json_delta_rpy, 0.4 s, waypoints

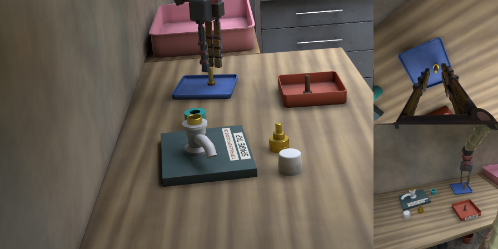R 775 29 69, 1 0 -100, -25 -97 -1, 34. Camera 341 1535 559, 30 -87 -39, -95 -29 -9

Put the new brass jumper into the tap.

{"arm": {"position": {"x": 0.0, "y": 0.0, "z": -12.0}, "rotation": {"roll": -0.1, "pitch": 0.0, "yaw": 0.6}, "grip": 0.25}}
